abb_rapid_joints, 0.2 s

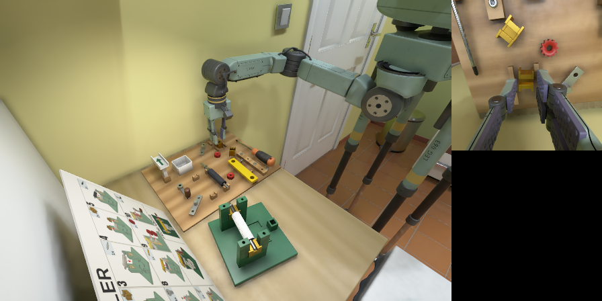R joints 70 96 -85 93 -83 95 -81, 726 -209 60, 0 0 -100, 97 25 0, 27. Torso joints 587. Base. Camera 895 455 532, -22 -75 -62, -96 29 -1
MoveAbsJ [69.6,96.5,-84.6,92.8,-83.1,94.8,-80.7], vmax, fine, tool0;
g_MoveTo 26.8;
Set_torso [587.4];
Set_base [0.0,0.0,0.0];

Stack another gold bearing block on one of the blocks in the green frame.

MoveAbsJ [69.6,95.6,-85.6,93.2,-84.0,93.8,-80.6], vmax, fine, tool0;
Set_base [0.0,-0.1,0.0];
